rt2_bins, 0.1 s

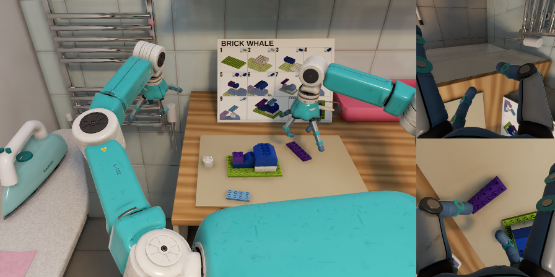R 546 -152 81, 4 2 -100, -31 95 0, 48, tips 0 -32 114, 96 0 108, 0 29 111, -96 0 108. L 682 281 138, 36 0 -93, 77 56 30, 46, tips 0 30 123, 96 0 108, 0 -30 123, -96 0 109. Base. Camera -261 229 667, 81 -10 -58, -13 -99 -1

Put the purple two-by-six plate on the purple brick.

0 129 127 120 127 131 124 160 128 123 128 130 128 126 128 131 129 128 128 127 128 128 128 128 128 128 162 128 128 128 128 128 128 128 128 128 128 128 128 128 128 128
